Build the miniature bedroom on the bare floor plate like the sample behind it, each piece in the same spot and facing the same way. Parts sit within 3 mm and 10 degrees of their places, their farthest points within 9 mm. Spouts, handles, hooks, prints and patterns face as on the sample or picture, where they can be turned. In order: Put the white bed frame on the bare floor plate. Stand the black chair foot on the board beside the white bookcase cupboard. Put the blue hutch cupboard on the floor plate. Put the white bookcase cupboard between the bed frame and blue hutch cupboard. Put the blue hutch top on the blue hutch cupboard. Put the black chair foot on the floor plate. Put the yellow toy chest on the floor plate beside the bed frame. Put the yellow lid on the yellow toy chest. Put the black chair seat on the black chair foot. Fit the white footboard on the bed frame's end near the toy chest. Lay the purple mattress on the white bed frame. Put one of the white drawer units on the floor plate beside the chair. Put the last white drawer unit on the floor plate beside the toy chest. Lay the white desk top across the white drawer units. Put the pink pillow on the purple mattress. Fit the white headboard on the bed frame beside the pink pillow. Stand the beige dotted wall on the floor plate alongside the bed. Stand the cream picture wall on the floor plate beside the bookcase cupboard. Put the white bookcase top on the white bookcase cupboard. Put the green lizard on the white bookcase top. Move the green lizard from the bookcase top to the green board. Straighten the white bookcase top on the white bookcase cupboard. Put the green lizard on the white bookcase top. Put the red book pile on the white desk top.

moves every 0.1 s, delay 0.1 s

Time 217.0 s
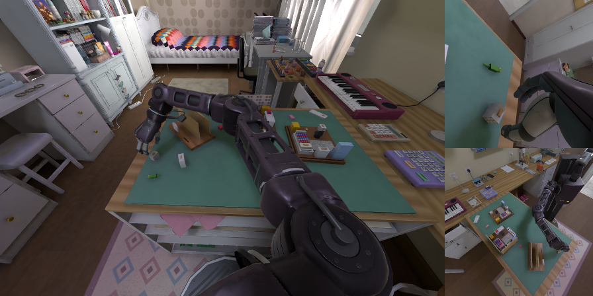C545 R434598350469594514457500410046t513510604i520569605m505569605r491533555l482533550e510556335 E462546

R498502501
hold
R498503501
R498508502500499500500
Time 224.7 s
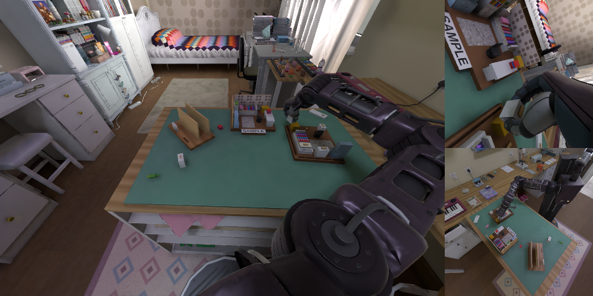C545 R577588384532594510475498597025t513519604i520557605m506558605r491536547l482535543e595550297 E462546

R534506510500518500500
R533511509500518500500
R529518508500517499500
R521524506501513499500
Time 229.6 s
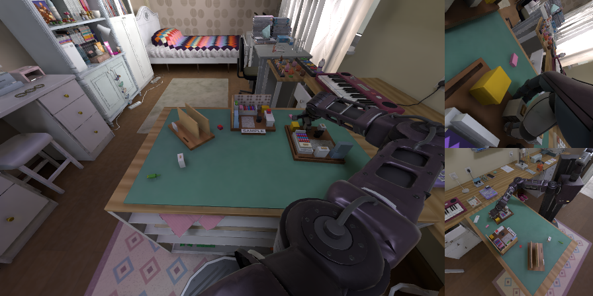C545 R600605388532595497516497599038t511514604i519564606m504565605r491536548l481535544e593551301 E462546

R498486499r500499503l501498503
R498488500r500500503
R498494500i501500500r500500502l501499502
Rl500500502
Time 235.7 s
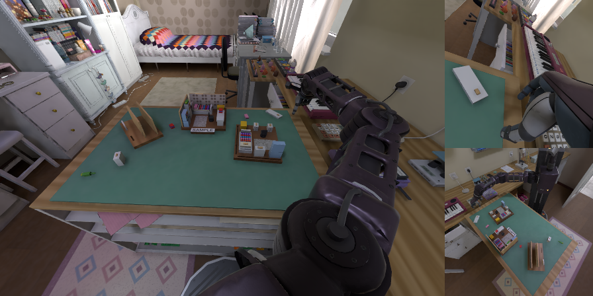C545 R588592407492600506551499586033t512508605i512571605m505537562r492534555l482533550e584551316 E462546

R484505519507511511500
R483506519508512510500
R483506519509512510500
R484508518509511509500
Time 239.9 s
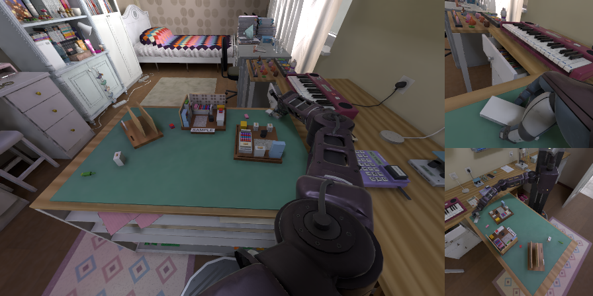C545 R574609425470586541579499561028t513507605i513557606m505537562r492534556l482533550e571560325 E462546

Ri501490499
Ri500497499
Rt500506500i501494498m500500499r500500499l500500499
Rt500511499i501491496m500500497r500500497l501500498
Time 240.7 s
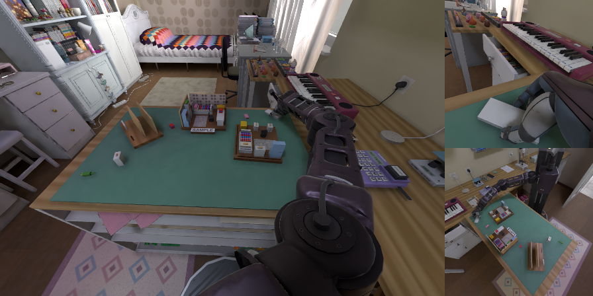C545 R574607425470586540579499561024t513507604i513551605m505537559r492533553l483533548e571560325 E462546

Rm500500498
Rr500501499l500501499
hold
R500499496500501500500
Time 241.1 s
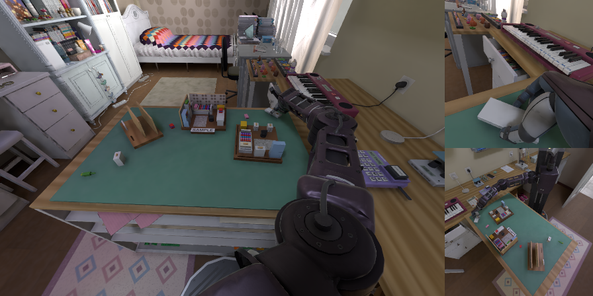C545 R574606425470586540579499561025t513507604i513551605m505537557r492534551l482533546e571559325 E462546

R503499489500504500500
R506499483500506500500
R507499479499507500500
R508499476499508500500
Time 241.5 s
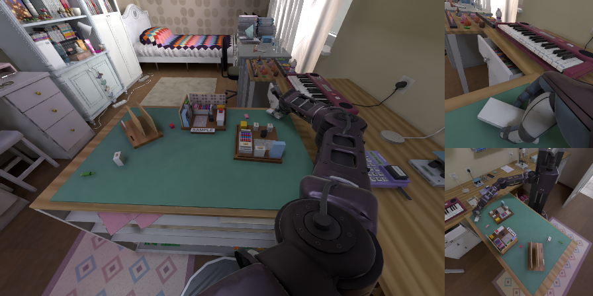C545 R576606421472586542582499557024t513507604i513551605m505537557r492534551l482534546e576558322 E462546

R508499473500509500500
R507500470500509500500
R506500467499509500500t500507500i500494499
R505500465499510500500t500508500i500493498r500501499
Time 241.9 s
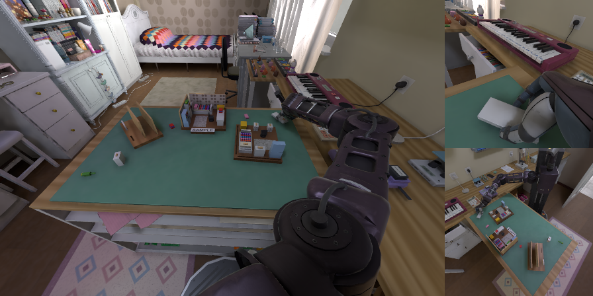C545 R580606410478586545589499546024t513507604i513551605m505537557r492534551l482534546e585554314 E462546

R504500462499510500500t501509500i501491498m500500499l500501499
R503500460499510500500t501510499i502489497r500501498e517491480
R502500459499510500500t501511499m500500498l500501498e516493479
R501501458499509500500r500501498
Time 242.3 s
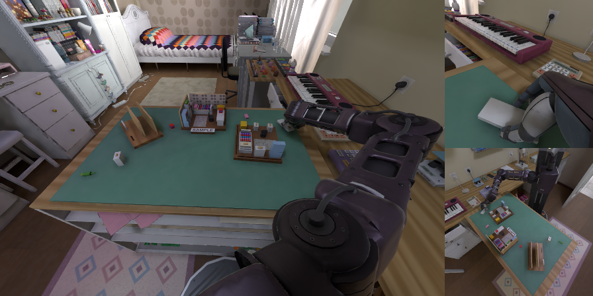C545 R582605394484587548595499532024t513508605i513551606m505537556r492535550l482534545e593549305 E462546

R499501458499508500500m500501498
R498502459499505500500
R498501462
R497501465
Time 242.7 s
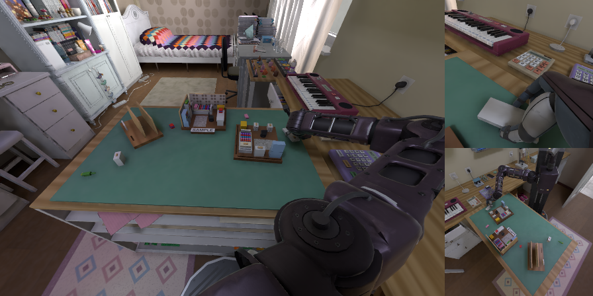C545 R583606376490587549598499521024t513508604i513551606m505538554r492536548l482535544e598545296 E462546

R497501468
R497501477
R498501490
Rt500509500i501490497
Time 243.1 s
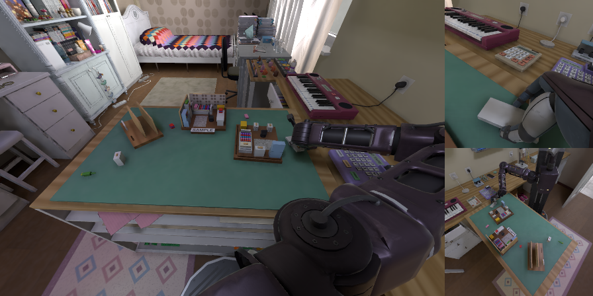C545 R582606363490587549598500521024t513508604i513551606m505538554r492536548l482535544e601542289 E462546

Rt500506500i501493498m500499501r500500501
Rm500499502r500499502l500499501
Rt500507500l501499502
Rm500500502
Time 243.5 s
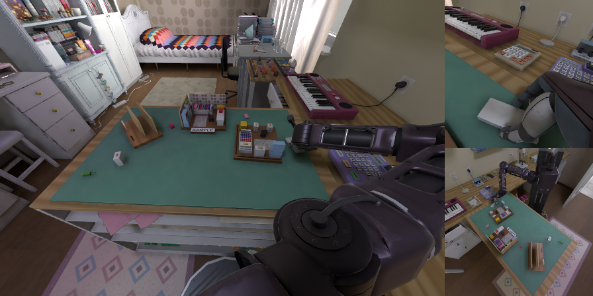C545 R582606362490587548598500521024t513507605i513551606m505537555r492536549l482535544e601541289 E462546

hold
R499500501
hold
hold
hold
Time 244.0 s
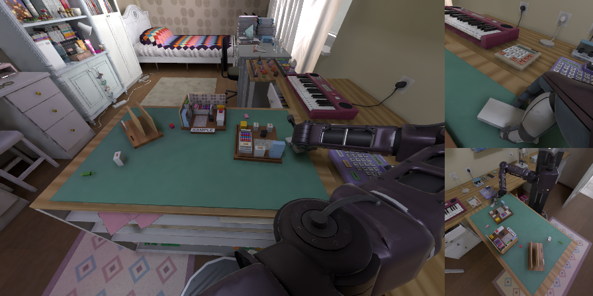C545 R582606363490587548598500521024t513507605i513551606m505537556r492535550l482534545e601542289 E462546

R499501500500501499500
R499503500
R499504500501500499500
R498504500
R498504500
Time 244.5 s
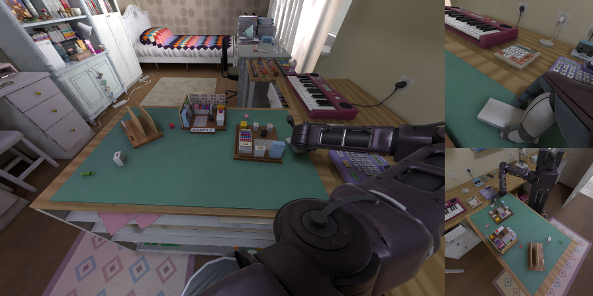C545 R582608363491587549598498521024t513507605i513551606m505537556r492535550l482534545e601542290 E462546

R498504500
R499502500
hold
hold
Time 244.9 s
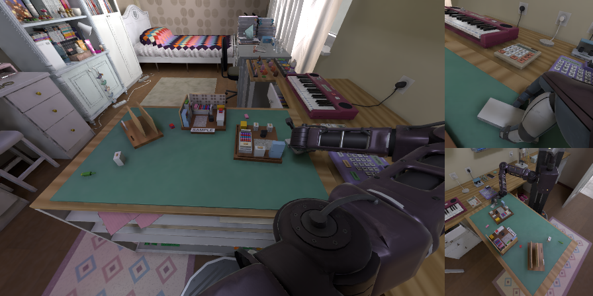C545 R582609363491587549598499521024t513507605i513551606m505537556r492535550l482534545e601542290 E462546

Rt500503500i500497499
Rt499500500i500501500
Rt500498500i500502500
Rt500496500i500504500
Rt500490499i500516499m500500501r500500501l500500501
Rt499481498i500530498m500499503r500499502l500499502
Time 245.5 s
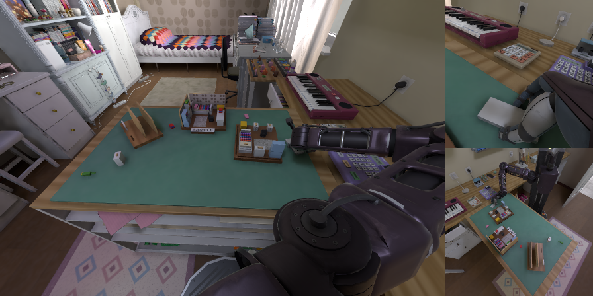C545 R582609363491587549598499521028t514505605i513554606m505537557r492535550l482534545e601542290 E462546

Rt499482497m500499504r500499504
Rt499494499i500516498m500500504r500499504l500499502
Rt500505501i500501500m500500503
Rt500511502i500496501l500500501
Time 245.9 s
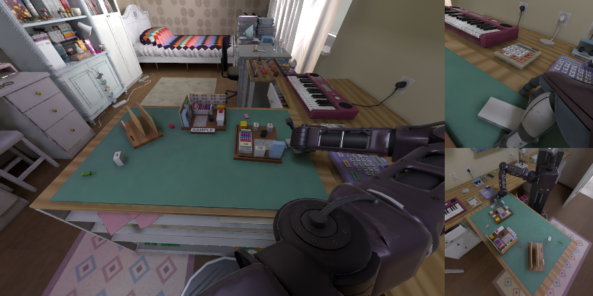C545 R582609363491587549598498521058t513489603i513582604m505536561r492534554l482533548e601542290 E462546

Rt500511501i499495501l500500502
hold
Rt500505500
Rt499503500r500500501
R499496500t499503500
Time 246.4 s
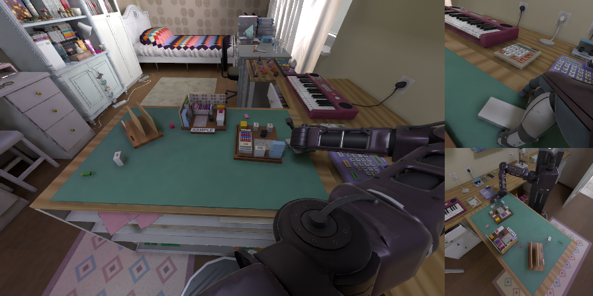C545 R582609363491587549598499521044t513500604i512577605m505536562r492534555l482533550e601542290 E462546

R499490500
R498488500t500501500
R498493500t500499500
hold
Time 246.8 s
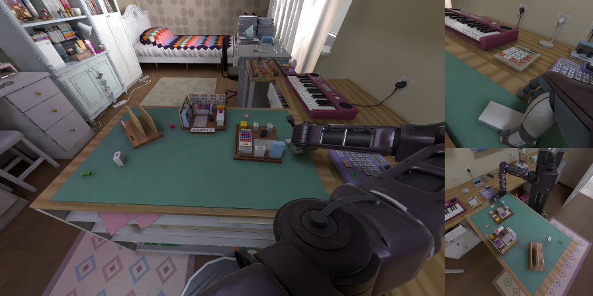C545 R582606363491587549598498521041t512503604i512577605m505536562r492534556l482533550e601541289 E462546

hold
R499499500498496499500t500502500i500497500
R499498500497490499500t501507501i501493501m500500499r500500498l500500499
R500497501497486499500t500502500i500498500m500500501r499500500l501500500e505497486
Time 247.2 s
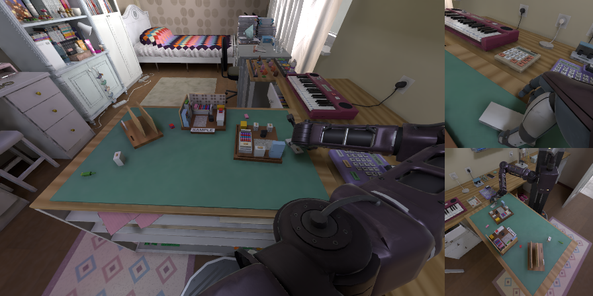C545 R582605362490587548597498523042t512502604i512576605m505536562r492534556l482533550e602541288 E462546

R500497501497484499500t500506500i500494500m500500499r500500499l500500499
R499497501496483499500t500501500i500499500m500500501r500500501l500500501
R499496501496482498500t500503500i500496500m500501500l500501500
R499496501496482497500t500499500i500501500m500500501l500500501
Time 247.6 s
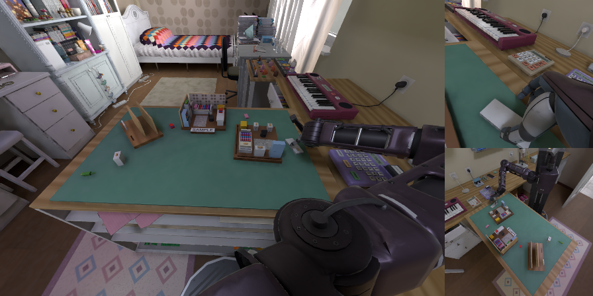C545 R582604363481590540589499545033t512508605i513570605m505536562r492534555l482533549e603539283 E462546

R500496501496481497500
R499497501496481498500t500499500
R499497501497482497500
R499497501497482497500
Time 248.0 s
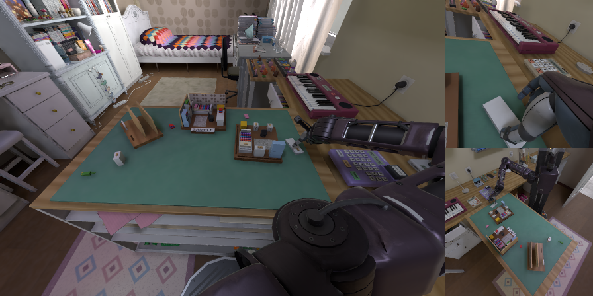C545 R582603363475593529574499568034t512507605i513571605m505536563r492534556l482533550e603534279 E462546

R499496501497482497500
R498496501497481496500
R498497501497481496500
R499497501498482496500
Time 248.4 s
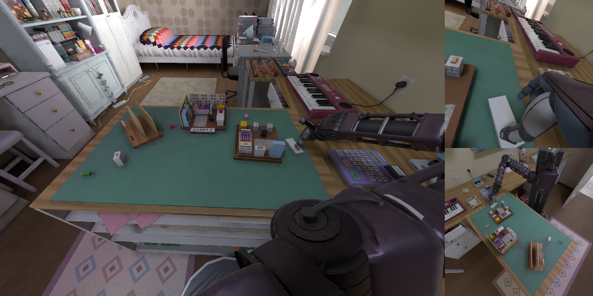C545 R582601363474595517552499585034t512507605i513571605m505536563r492534556l482533550e602529279 E462546

R499497501498482496500
R498497500498481496500
R497497501499481496500e487480513
R498496501500482495500
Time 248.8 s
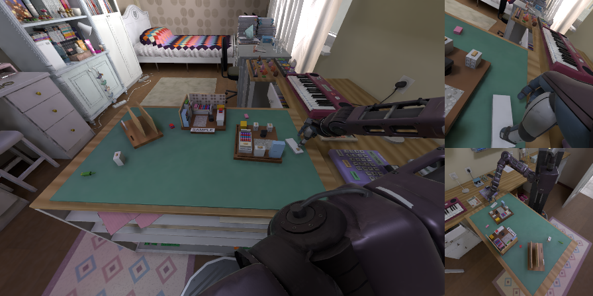C545 R582600363477597506523500597034t512507605i513571605m505536563r492534556l482533550e596518284 E462546

R498497501500481495500
R496498500499481496500
R495498499499480496500
R495497500500480495500
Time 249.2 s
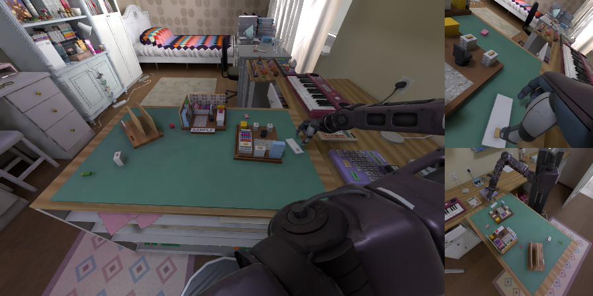C545 R582599363482598501500499600034t512507605i513571605m505536563r492534556l482533550e599524281 E462546

R496496500501481495500
R497497500501481495500
R497497500501481495500
R497497500502481496500
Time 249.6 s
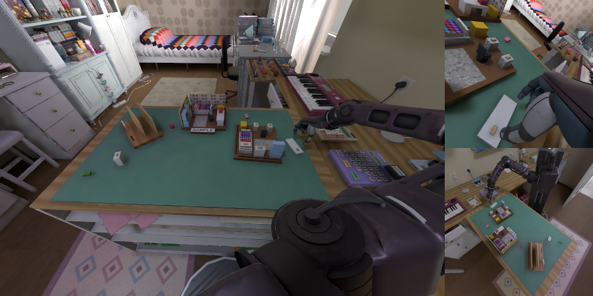C545 R581598363490599498469499595034t512507605i513571605m505536563r492534556l482533550e603535280 E462546

R497497500502481496500
R497497500502482496500
R497497500502482496500
R496498500503481496500
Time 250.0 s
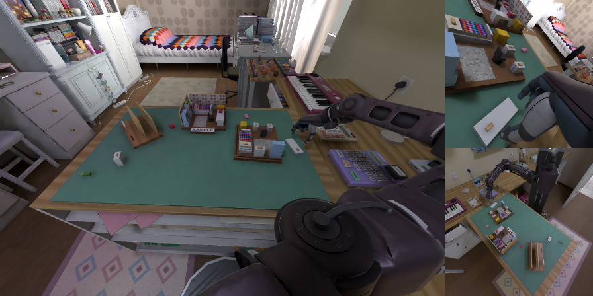C545 R581596363496600499444499583034t512507605i513571605m505536563r492534556l482533550e604540281 E462546

R496498500503481496500
R496500500503482496500
R497502500503482497500
R498502499504481497500
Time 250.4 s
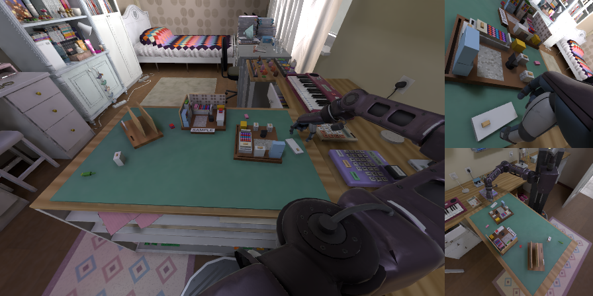C545 R580596363501600502426499567034t512507605i513571605m505536563r492534556l482533550e603543283 E462546

R498502499504481497500
R498503500504482498500
R498503500504482498500
R499503499504481498500
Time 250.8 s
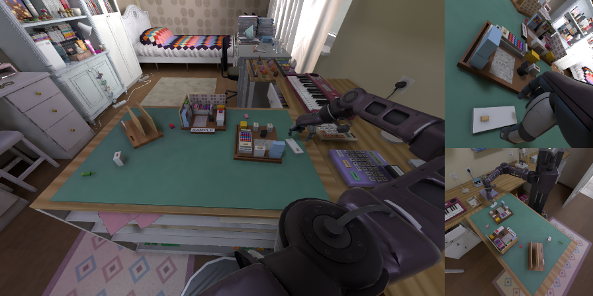C545 R580597363503600509410499544034t512507605i513571605m505536563r492534556l482533550e603546286 E462546

R499503499504482498500
R499503499504482499500
R498503499504481499500
R498503500505481499500
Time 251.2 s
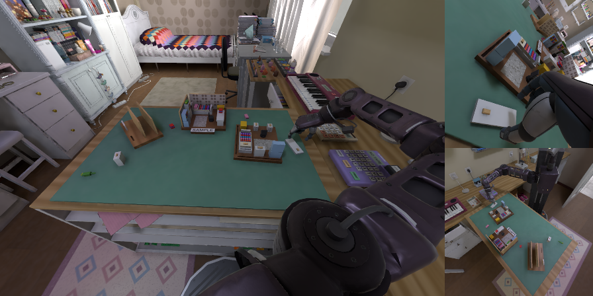C545 R580599363503599516402500518034t512507605i513571605m505536563r492534556l482533550e602548289 E462546

R499503500505482500500
R499502499504483500500
R499503499504485500500
R499507500503489500500
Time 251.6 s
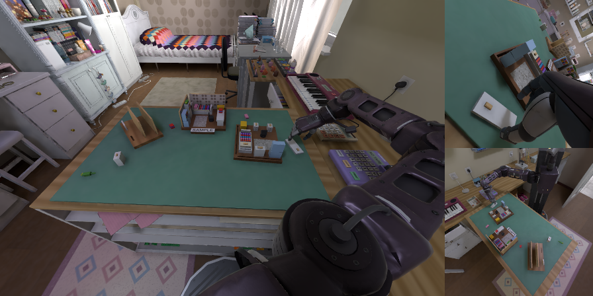C545 R580600363498597523400500491034t512507605i513571605m505536563r492534556l482533550e600550293 E462546

R500509500502493500500
R499506500501496500500
hold
hold
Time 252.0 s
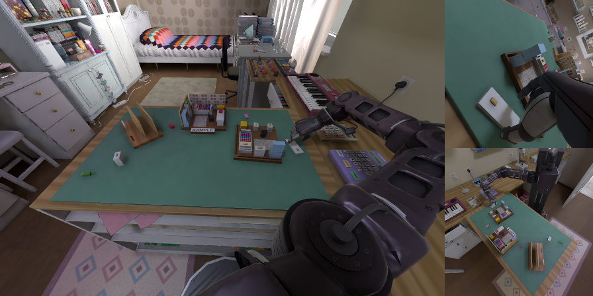C545 R580603363494596526402500478034t512507605i513571605m505536563r492534556l482533550e599550295 E462546

hold
R499508500499501499500
R499514499
R498515500
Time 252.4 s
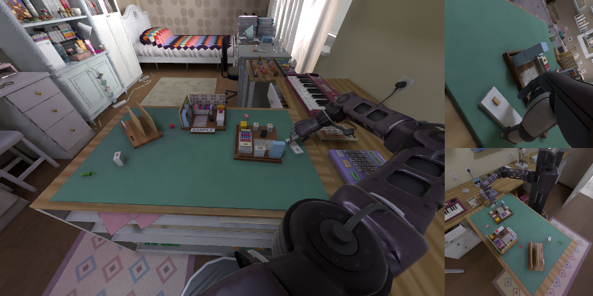C545 R580605363495597525402500479034t512507605i513571605m505536563r492534556l482533550e599551295 E462546

R498513500
hold
R499502499
hold
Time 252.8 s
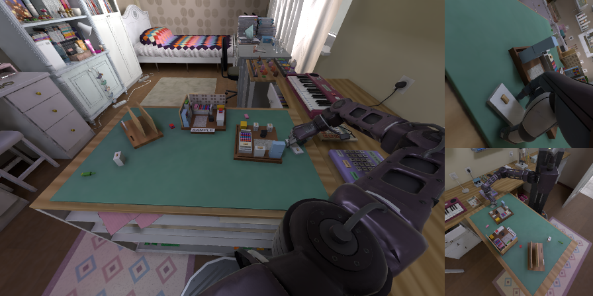C545 R580609363495597525402500479034t512507605i512571605m505536563r492534556l482533550e599551296 E462546

hold
Rt500505500i500496500
hold
Ri501495500
Rt501504500i501495500
Rt501504500i501495500
Rt501504500
Rt500504500i500495500
Rt500504500i500495500
Rt500504500i500495500
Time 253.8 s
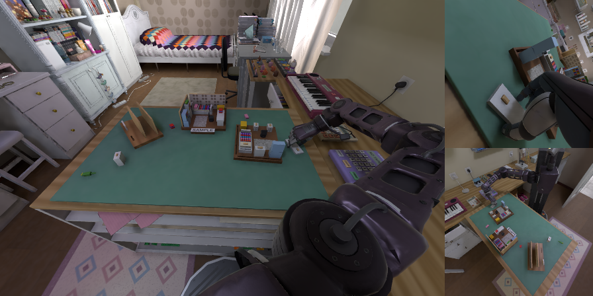C545 R580609363495597525402500479026t512513605i512566605m505536563r492534556l482533550e599551296 E462546

Rt501505500i501494500
Rt501505500
Rt501505500i501494500
Rt500505500i500494500
Rt500505500i500493500
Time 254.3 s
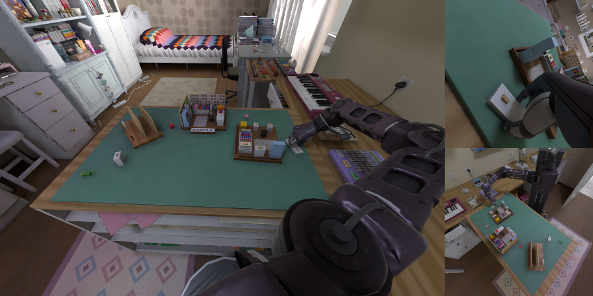C545 R580609363495597525402500479021t512517605i512563606m505536563r492534556l482533550e599551296 E462546

Rt501502499i501495499
Rt501507498i501491498m500500498r500500499l500500499
Rt501509498i501489497m500500497r500500497l501500498
R499495500
R499490500m500500497l501501498
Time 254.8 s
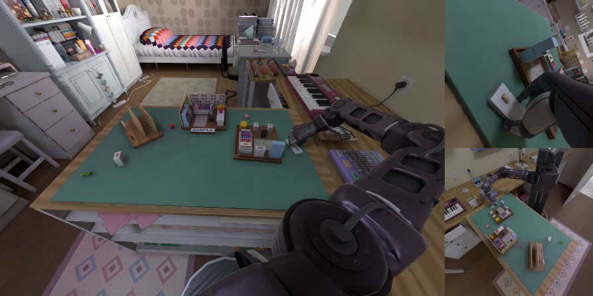C545 R580609363495597525402500479018t512518604i512562605m506536561r492534555l482533550e599551296 E462546

R499492500t501507499i502492499m500500497r500500498l501500498
Rt500505499i501495499r500500498l500500498
Rm500500498r500500498l500500498
Rr500501499
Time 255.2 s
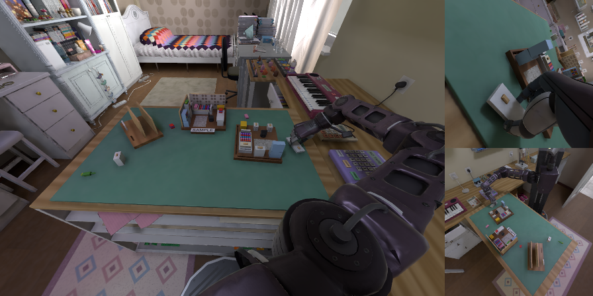C545 R580606363495597525402501479019t512517605i513561605m506536557r492534552l483533547e599551295 E462546

Rl500501499
hold
R498499500
hold
hold
R498500500
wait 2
R498497499e499497501
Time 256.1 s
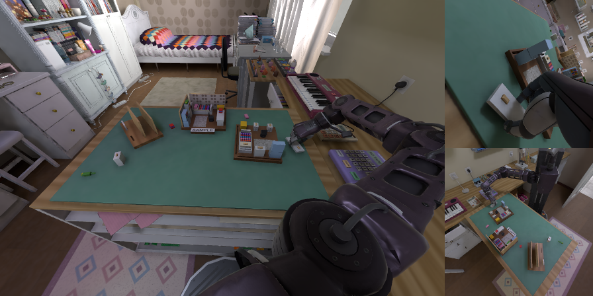C545 R580606363495597525402501479019t512517604i512561605m506536556r492535551l482534545e599551295 E462546

R498491499e500490501
R499483500e499482501
R499477500e499476502
R498474500e499475501
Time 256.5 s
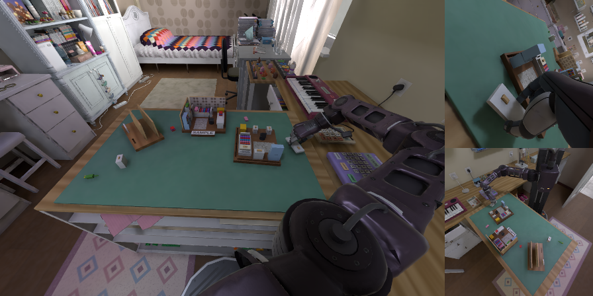C545 R580606363495597525402501479019t512517604i512561605m506536556r492535551l482534545e599550295 E462546

R498474500e500476501
R499478500e499478501
R499485500e499482502
R499493500
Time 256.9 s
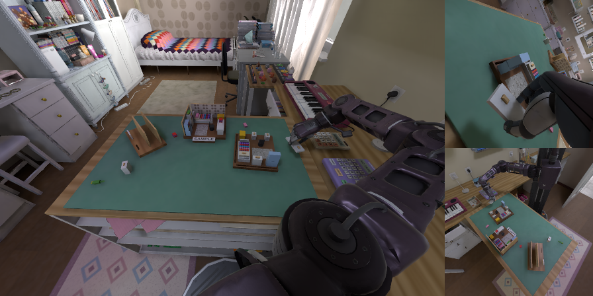C545 R580606363495597525402501479019t512517604i512561605m506536556r492535551l482534545e599551295 E462546

R498498500
hold
hold
hold
R496499502500505500500
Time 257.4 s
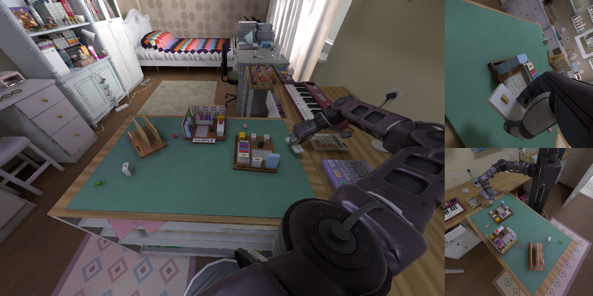C545 R579607363495597525402501479019t512517604i512561605m506536556r492535551l482534545e599550295 E462546

R493499504500510500500
R490499506500514500500
R489499508500516500500
R488499508500517500500
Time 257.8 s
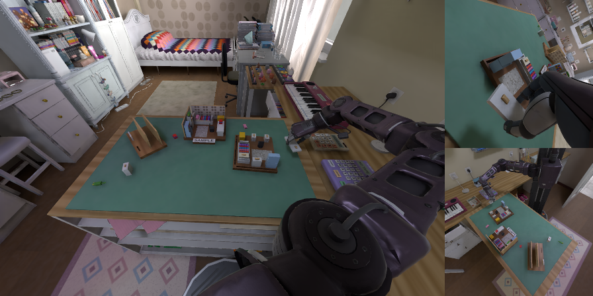C545 R577607365499597525400500495019t512517604i512561605m506536556r492535551l482534545e600550293 E462546

R488498508500518500500
R488498509500519500500
R488499509500519500500
R488500508500519500500
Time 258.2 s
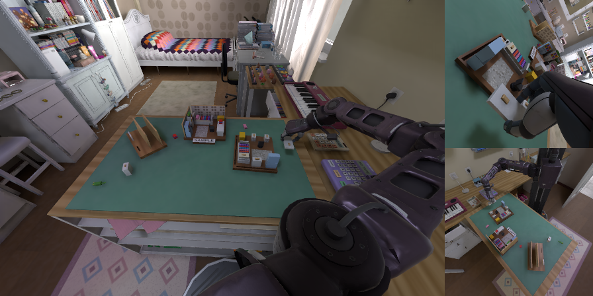C545 R573606368505597525402500518019t512517604i512561605m506536556r492535551l482534545e600548292 E462546

R488499509500519500500
R488499509500519500500
R487499509500518500500
R487499509500519500500
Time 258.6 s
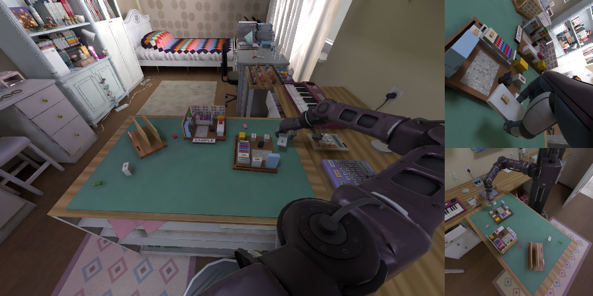C545 R569606372511597522411500545019t512517604i512561605m506536556r492535551l482534545e600546292 E462546

R488499509500519500500
R488498509500519500500
R487499509500519500500
R487499509500519500500
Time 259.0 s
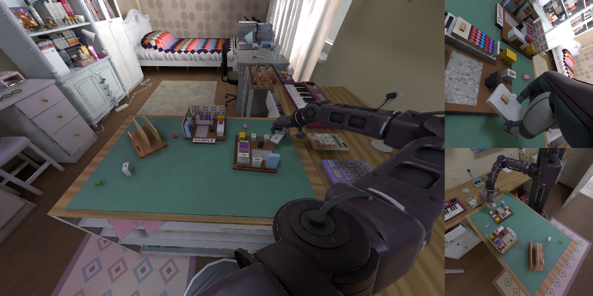C545 R564605376517597518429500570019t512517604i512561605m506536556r492535551l482534545e598542296 E462546

R488499509500519500500
R488499509500519500500
R488500509500519500500
R488500510501519500500
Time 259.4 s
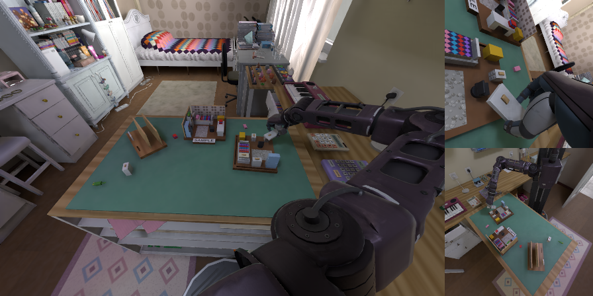C545 R560605380521597513447500585019t512517604i512561605m506536556r492535551l482534545e596543300 E462546

R488500510501519500500
R488501509500519500500
R488501509500519500500
R488502509501519500500
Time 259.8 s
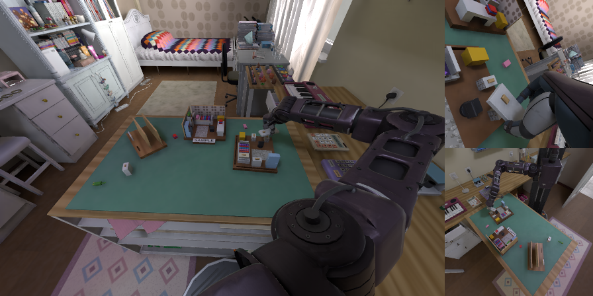C545 R555606384523597506476499597019t512517604i512561605m506536556r492535551l482534545e591549308 E462546

R488503509501519500500
R489505509500517500500
R490508508500515499500
R493513505500511499500
